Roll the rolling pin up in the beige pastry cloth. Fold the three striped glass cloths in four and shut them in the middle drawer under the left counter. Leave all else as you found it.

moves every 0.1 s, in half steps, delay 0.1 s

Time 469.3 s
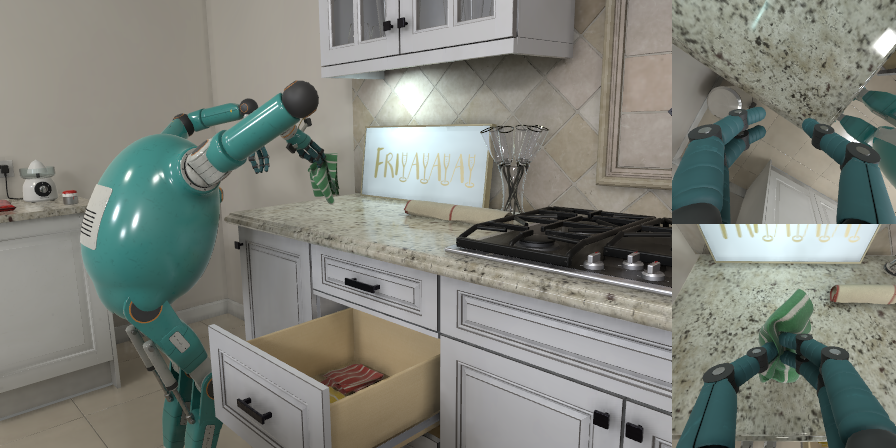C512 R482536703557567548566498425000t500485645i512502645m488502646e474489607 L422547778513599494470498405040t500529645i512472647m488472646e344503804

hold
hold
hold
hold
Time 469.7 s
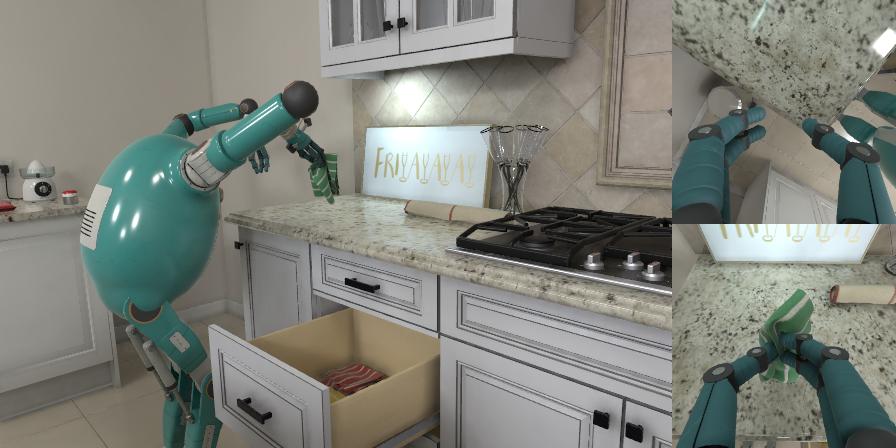C512 R482536703557567548566498425000t500485645i512502645m488502646e474489607 L422547778513599494470498405040t500529645i512472647m488472646e344503804

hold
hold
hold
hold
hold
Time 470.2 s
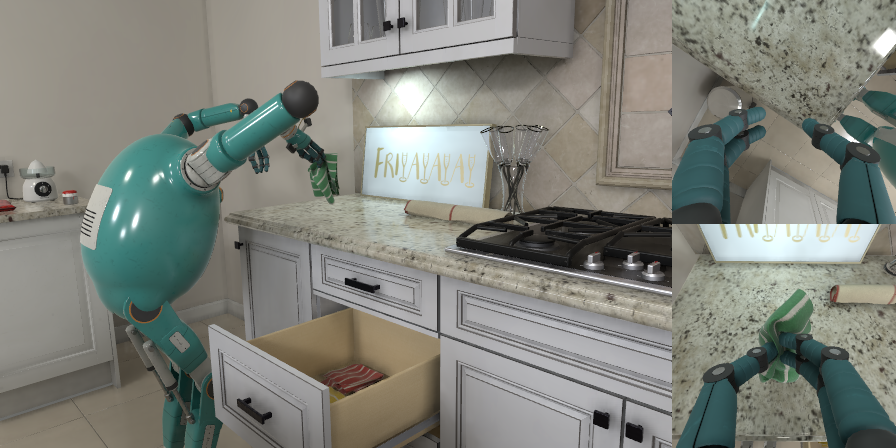C512 R482536703557567548566498425000t500485645i512502645m488502646e474489607 L422547778513599494470498405040t500529645i512472647m488472646e344503804

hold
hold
R499500498496500502500
R499500494495500507500
R500500491490500512500
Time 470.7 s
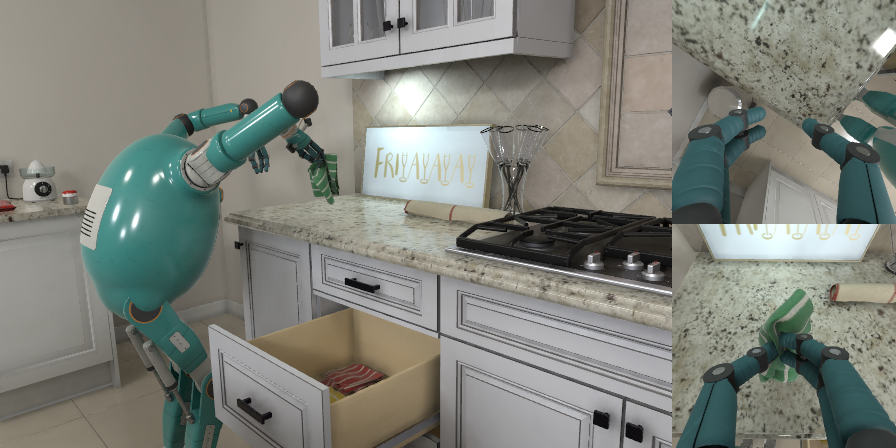C512 R481536703556569547566497425000t500485645i512502645m488502646e474489607 L422547778513599494470498405040t500529645i512472647m488472646e344503804

R501500488486502516500
R501502488483502523500
R500502487481500524500
R499502485481500524500
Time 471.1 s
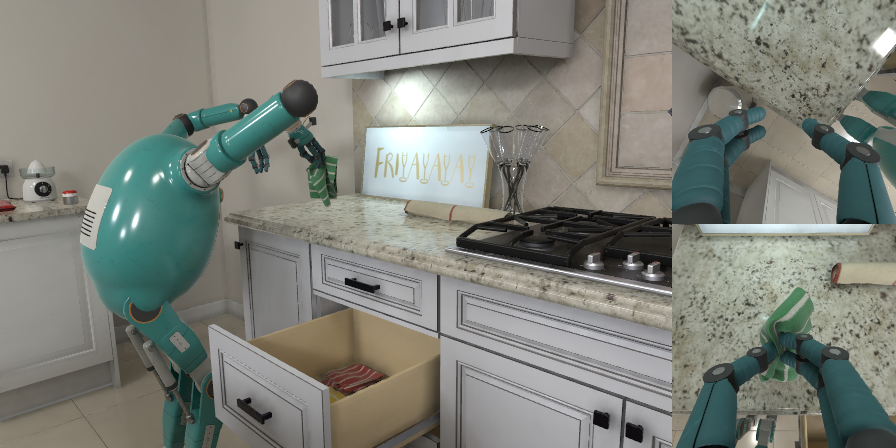C512 R481536700545581539566499425000t500485645i512502645m488502646e474489606 L422547778513599494470498405040t500529645i512472647m488472646e344503804

R499502485481502524500
R500504487484502525500e498492510
R500504487484500525500
R500502487481500524500
